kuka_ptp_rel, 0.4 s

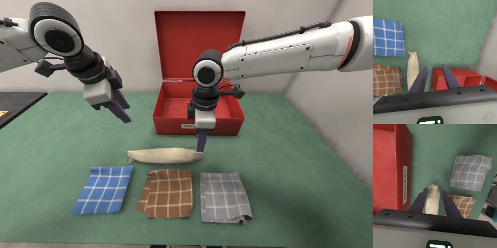R joints 112 18 -111 99 109 -74 -14, 428 -47 903, 0 0 -100, -100 2 0, 48. L joints 101 50 -85 111 87 -90 -14, 492 209 983, 30 -3 -95, 92 28 28, 47. Torso joints 307. Base. Head 0 46. Camera 151 0 1278, 70 0 -72, 0 -100 0

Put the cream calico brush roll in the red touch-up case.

R: PTP_REL {A1 -0.08, A2 0.01, A3 -0.07, A4 0.04, A5 -0.09, A6 0.11, A7 0.02}
L: PTP_REL {A1 -3.81, A2 0.86, A3 -2.76, A4 0.47, A5 4.34, A6 -0.86, A7 -9.81}
SET_torso({t1 0.9})
